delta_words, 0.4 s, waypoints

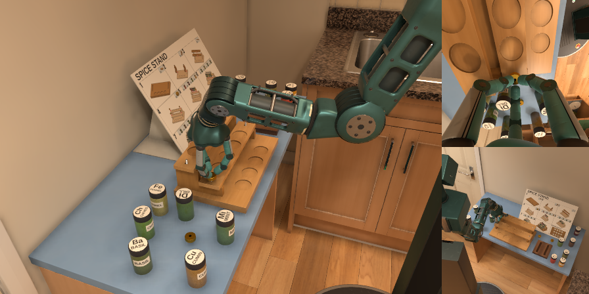R -40 580 734, 1 100 0, 54 -1 -84, 10, tips 0 -12 152, 12 7 152, -12 7 152. Base. Camera 680, -2 57 82, 100 3 0

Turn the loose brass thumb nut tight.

R down 10 away 2 ccw 17 open 1i500500500m500500500 B500500500
